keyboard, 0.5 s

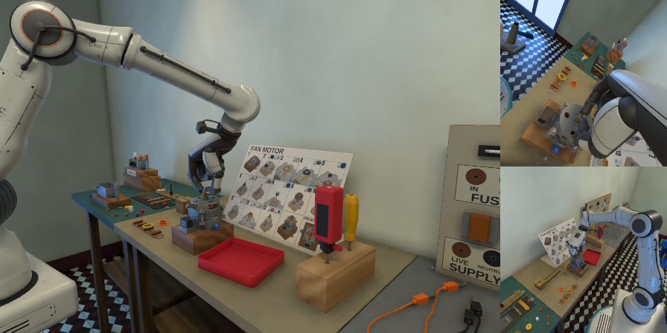R -133 225 835, -3 100 2, -69 -4 73, 0, tips 24 51 154, 26 81 157, 9 62 94, -14 59 84, -30 58 76. Base. Camera 366, 0 17 99, 100 1 0

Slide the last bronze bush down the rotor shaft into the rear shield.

> f7
